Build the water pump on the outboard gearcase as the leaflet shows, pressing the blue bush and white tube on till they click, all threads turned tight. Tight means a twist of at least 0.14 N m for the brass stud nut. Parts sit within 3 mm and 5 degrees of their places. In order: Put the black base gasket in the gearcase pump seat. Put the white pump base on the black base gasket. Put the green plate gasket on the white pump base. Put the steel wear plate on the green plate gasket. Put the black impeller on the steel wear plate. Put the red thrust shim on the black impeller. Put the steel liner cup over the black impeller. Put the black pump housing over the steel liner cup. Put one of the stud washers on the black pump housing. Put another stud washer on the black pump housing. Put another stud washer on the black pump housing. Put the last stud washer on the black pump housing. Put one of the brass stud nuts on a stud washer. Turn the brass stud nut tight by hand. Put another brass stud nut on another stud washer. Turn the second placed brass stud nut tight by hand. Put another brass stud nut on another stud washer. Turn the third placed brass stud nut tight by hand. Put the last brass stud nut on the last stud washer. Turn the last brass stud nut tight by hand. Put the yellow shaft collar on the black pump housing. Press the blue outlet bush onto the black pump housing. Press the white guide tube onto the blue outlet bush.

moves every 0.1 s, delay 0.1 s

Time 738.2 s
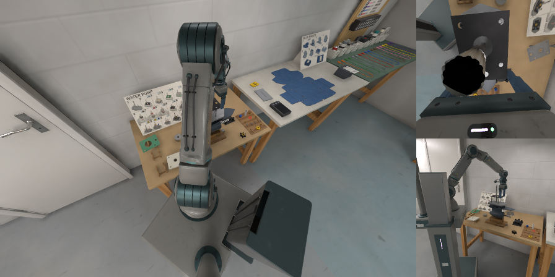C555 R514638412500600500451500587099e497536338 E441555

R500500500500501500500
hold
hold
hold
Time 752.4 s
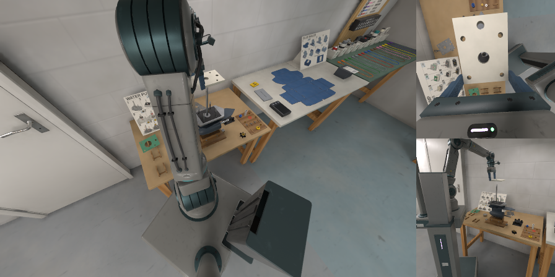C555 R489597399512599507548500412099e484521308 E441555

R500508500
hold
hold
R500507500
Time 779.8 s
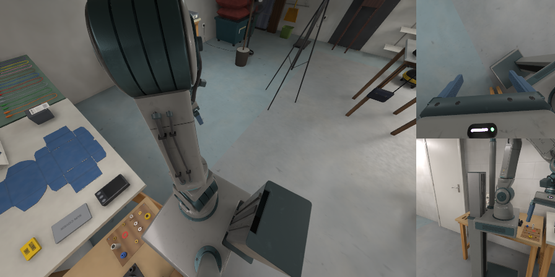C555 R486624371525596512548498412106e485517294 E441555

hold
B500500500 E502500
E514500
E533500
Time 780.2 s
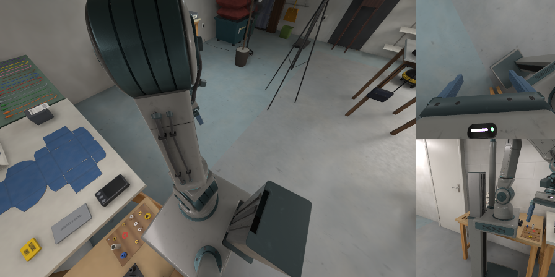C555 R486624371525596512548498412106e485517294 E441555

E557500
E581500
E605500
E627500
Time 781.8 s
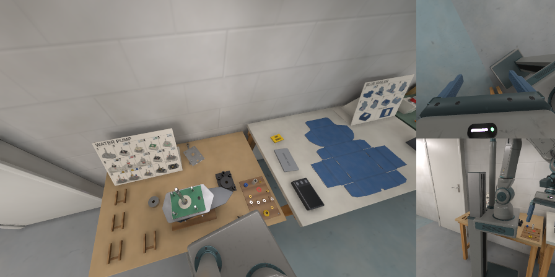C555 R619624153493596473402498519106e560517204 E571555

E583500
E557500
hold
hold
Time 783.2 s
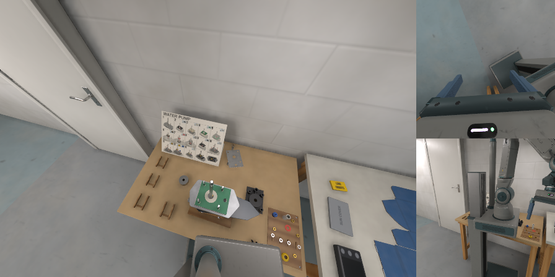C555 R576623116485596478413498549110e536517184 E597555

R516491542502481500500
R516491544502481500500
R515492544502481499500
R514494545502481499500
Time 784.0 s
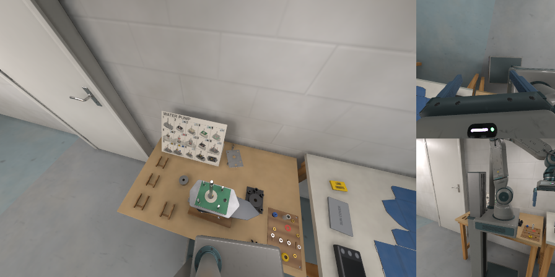C555 R588616153499597477400498495110e514518188 E597555

R510498547502481500500
R508499547502481500500e495502492
R506501548502481500500
R505502548502481501500
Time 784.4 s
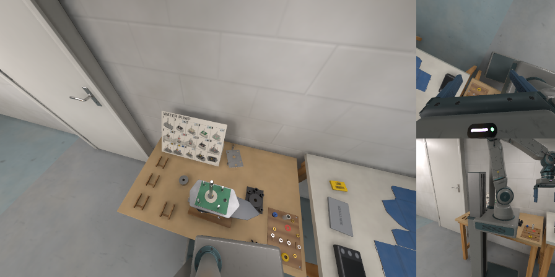C555 R592615172505598479405498467110e510519186 E597555

R505503548502481501500
R503505548502480501500
R501507547502480501500
R499508547502481501500
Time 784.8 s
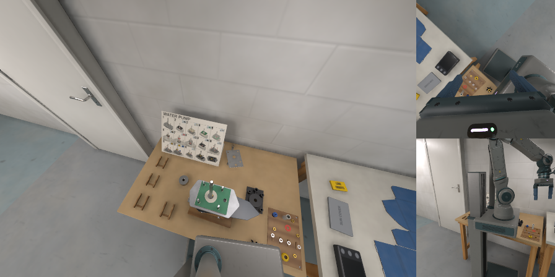C555 R593617192510598483419498442110e512519184 E597555

R498509548502481501500
R496511547502481501500
R494512546502481501500
R492514545502481501500
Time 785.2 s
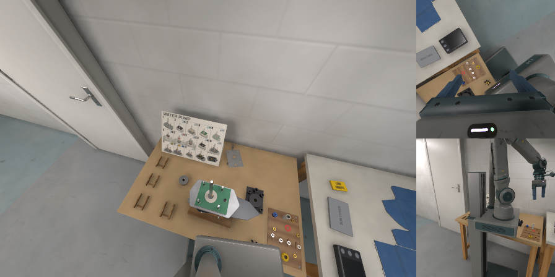C555 R592620212512598487438498421110e518517185 E597555

R491516545502480501500
R489517544501480502500
R488517543501481502500
R487518542501481501500
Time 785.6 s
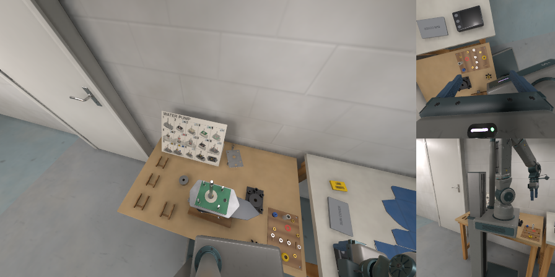C555 R588627231513599493463498407110e527516190 E597555

R487519542502481501500
R487519542501481502500
R487519541501481502500
R486520541501481502500
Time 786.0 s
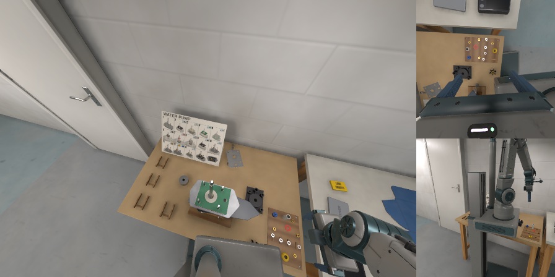C555 R583635249513599497490499400110e538517198 E597555

R486520541501481501500
R487520541500481501500
R487521541500480502500
R487521541500480502500e520514535
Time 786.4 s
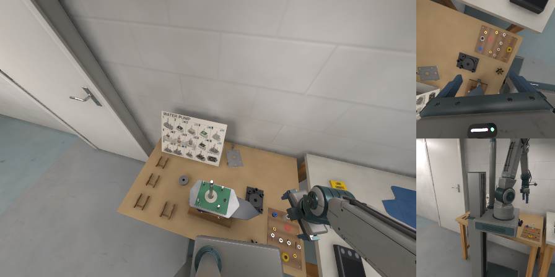C555 R577643267511599501518499402110e549520211 E597555

R487521540500481501500
R486522539500481501500
R487523539500481501500
R487523539500481502500
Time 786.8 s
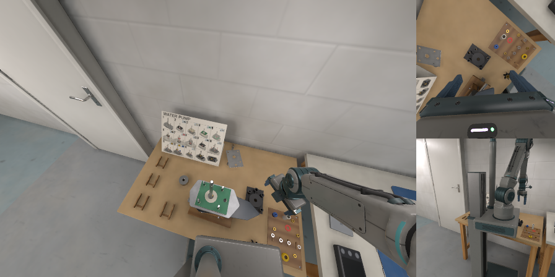C555 R571652284508600503546498411110e557527226 E597555

R487523539500481502500
R487524538500481501500
R487524538500481501500
R487525537500481501500
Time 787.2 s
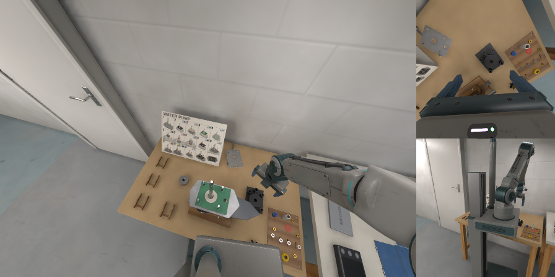C555 R565663300505600504569499427110e563537241 E597555

R487525537500481501500
R487526537500481501500
R487526536499481501500
R488527536499481501500
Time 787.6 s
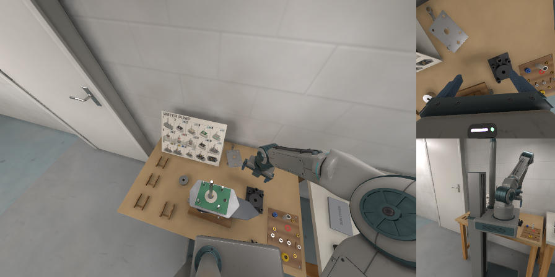C555 R560673316503600504586500449110e567551255 E597555

R487527536499481500500
R487528535500481500500
R488528535500481500500
R489529534499481501500
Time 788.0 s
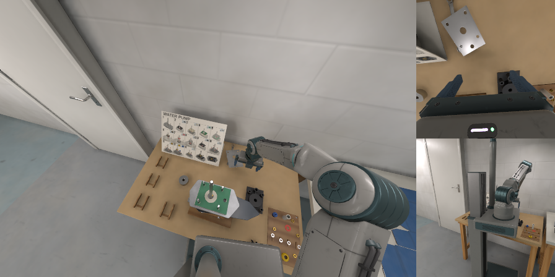C555 R554685331501600502597499476110e567567267 E597555

R489531532499481501500
R491535526499482500500
R493537518500485500500
R497534509500491500500
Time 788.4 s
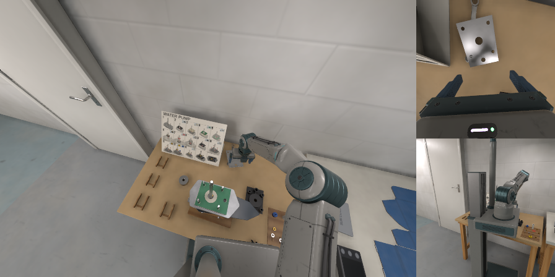C555 R550699345500600500600500503110e565587276 E597555

R500526503e500523504
R500514500
hold
hold
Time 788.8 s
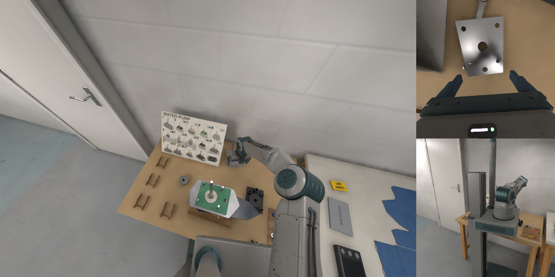C555 R549710347500600499599500511110e564598279 E597555

hold
hold
hold
R500503499
R500507499500500502500
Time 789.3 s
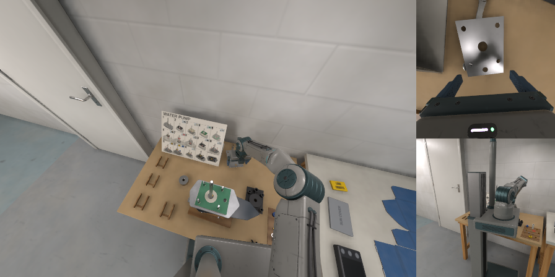C555 R549710347500600500599500511110e564598279 E597555

R500511498500499503500
R501513497500499503500
R500512497
R499509499500500501500
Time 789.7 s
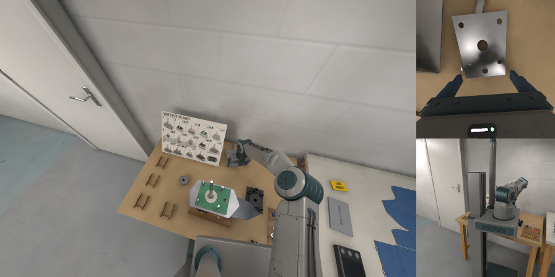C555 R549715346496600499599504512110e565601279 E597555

R499507500
R500506500
R500505500
hold
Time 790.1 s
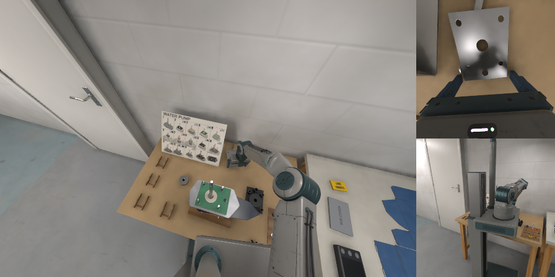C555 R549718346496600499599504512110e565604279 E597555

R500503500
hold
R500503500
hold
R500503500500500502481
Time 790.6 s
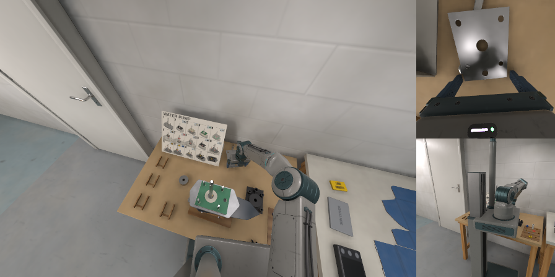C555 R549718346497600500599503512110e565604280 E597555

hold
hold
R499503499500499501500
hold
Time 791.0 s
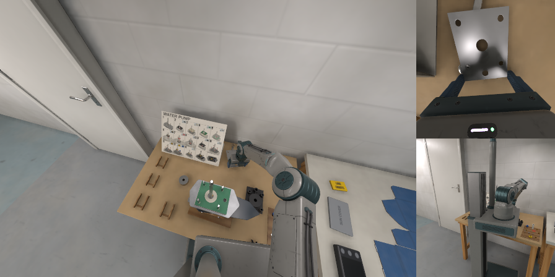C555 R549718346497600500599503511099e565604279 E597555

hold
hold
R499494499
R500484498
R503471495500497501500
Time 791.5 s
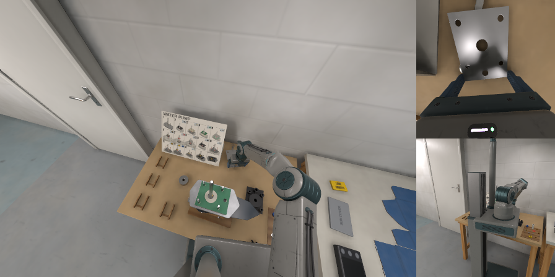C555 R549716346496600500599504512099e565603279 E597555

R505462491500494500500
R508457485500492499500
R512454480500490499500
R513452476500489500500e520457476
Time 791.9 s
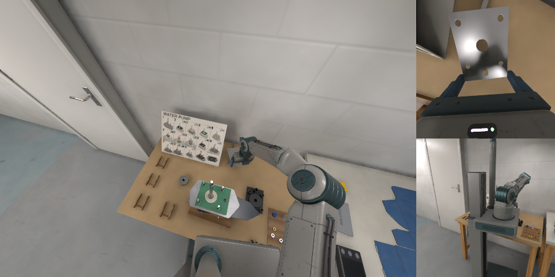C555 R551701341497600499598503521099e569590275 E597555

R512451476500489500500e518459474
R509451477500489499500e513460474
R504450479500489499500e507461475
R500450480500489499500
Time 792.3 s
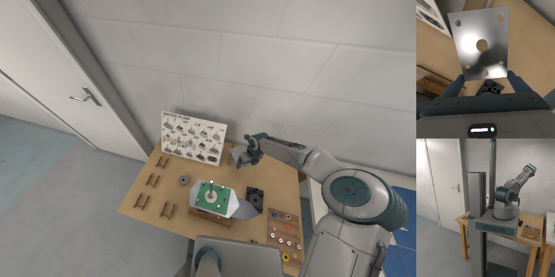C555 R556680331498600499593503537099e576572265 E597555

R498449481500489500500
R495449482500489500500
R494449483500489499500
R492449484500489499500
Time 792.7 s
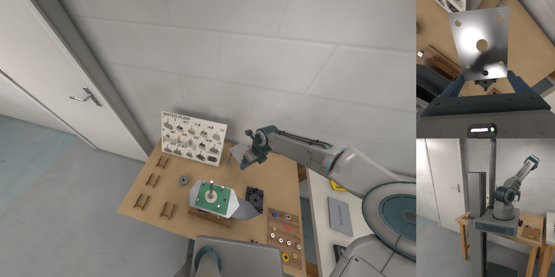C555 R555659324499600499586502551099e577557253 E597555

R491449484500490500500
R490449484500490500500
R489449484500489500500
R488449485500489499500e492478474
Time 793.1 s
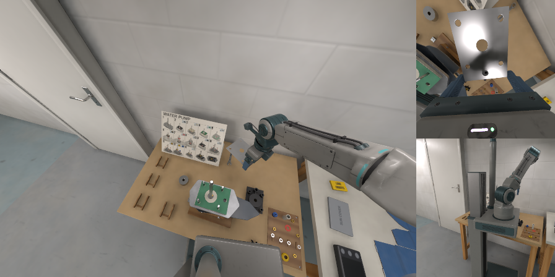C555 R551638317500600499577501564099e574544242 E597555

R488450485500489499500
R488450483500489500500
R486451482500489500500
R484452480501490500500
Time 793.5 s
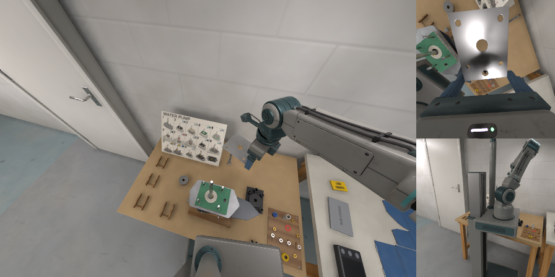C555 R546616310501600499565500576099e570534231 E597555

R483454479501490500500
R481457475500489500500
R478461472500489500500e479482469
R474470467500489499500e474482464
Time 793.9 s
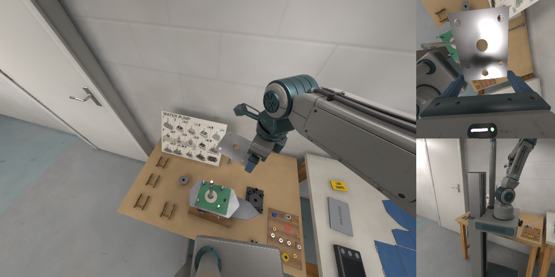C555 R538597300502600500552499585099e562526218 E597555

R472480462501489499500e470484461
R470494460500490500500e483490465
R471504462500491500500e508498475
R479513472500490501500e519503487
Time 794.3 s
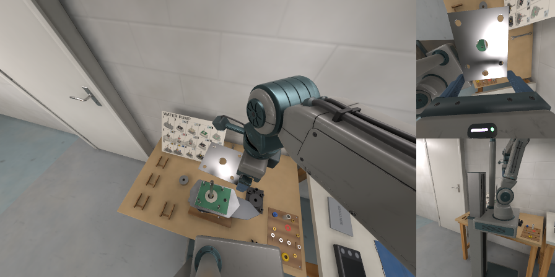C555 R526591285503600501538498592099e552519203 E597555

R488519483500490501500
R494520493500493501500
R497516498
R500509500
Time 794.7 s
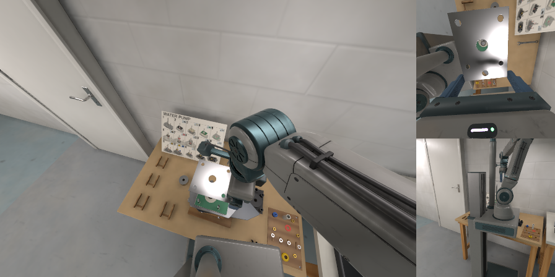C555 R521599278503600502527498596099e557520200 E597555

R501503500501500500500
R500500500
hold
hold
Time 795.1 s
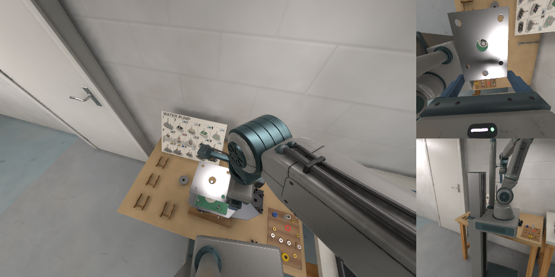C555 R521601278503600502527497596099e557520200 E597555

R500504501
R499510502500500501500
R499513501
R500512500
R500518500
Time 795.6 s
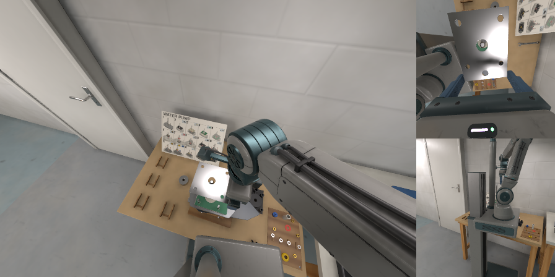C555 R521604279502600502527497596099e555520201 E597555

R500528500
R499539500
R500545500
R500546500
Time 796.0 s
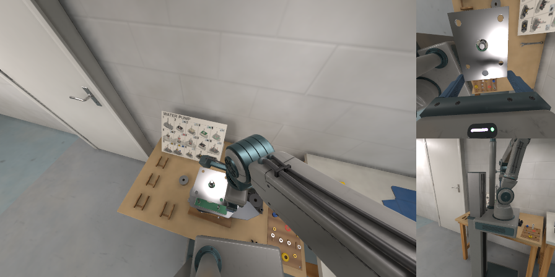C555 R521616279502600502527497596099e552520205 E597555

R500545500
R500536500
R500525500
R500514500
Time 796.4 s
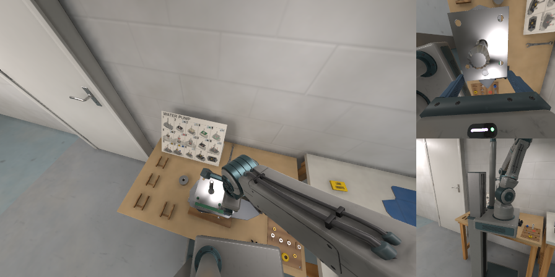C555 R521634279502600502527498596099e555523216 E597555

R500508499
hold
hold
hold
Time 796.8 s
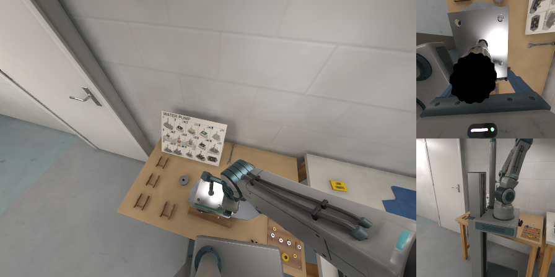C555 R521639279502600502527497596099e556524219 E597555

hold
R500500500
R500501500
R499503500
R499503500
R500503500
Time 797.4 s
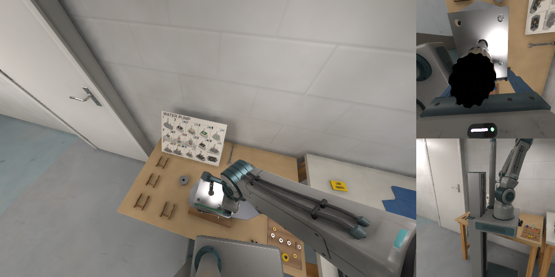C555 R521639279502600502527497596099e556524220 E597555

R501502500
R500502500
R500502500
R500503500
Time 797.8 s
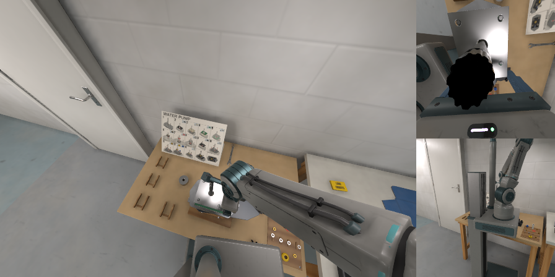C555 R521641279502600502527497596099e556525221 E597555

hold
hold
hold
R499507500
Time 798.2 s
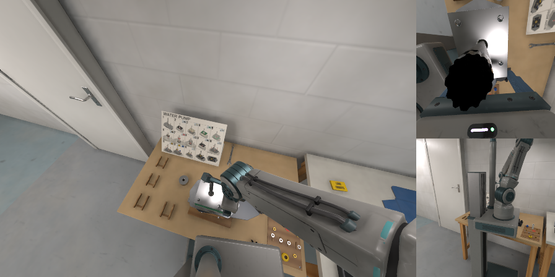C555 R521641279502600502527497596099e557525222 E597555

R500515500
R500520500
R500518499
R500514499
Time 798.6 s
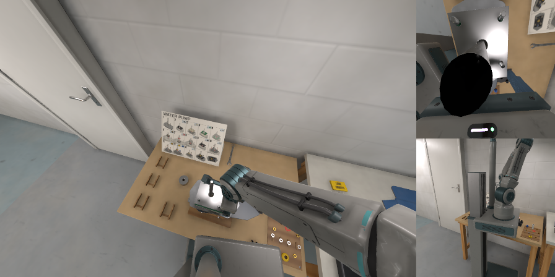C555 R521647279502600502527497596099e557527226 E597555

R500509500
R500506500
R500503500
hold
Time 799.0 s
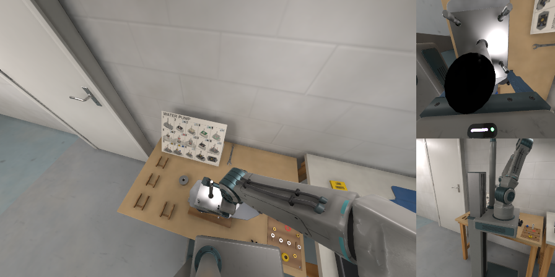C555 R521652279502600502527497596099e558529230 E597555

hold
R500501500500500499510
R500501500500500499507
hold
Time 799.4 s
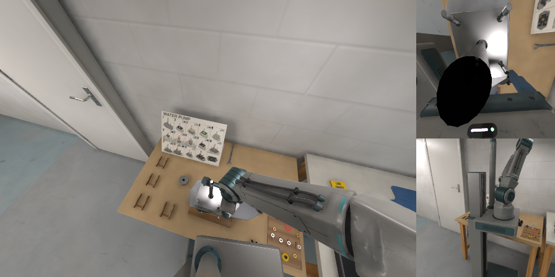C555 R521652279503600501527498596109e558529231 E597555

hold
R503496499
R509490497
R516483495
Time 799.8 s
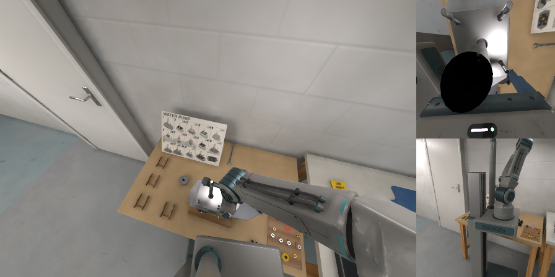C555 R522651279503600502527498596106e558529230 E597555

R521476493e506488467
R521469493
R515463494
R507462494500500500500
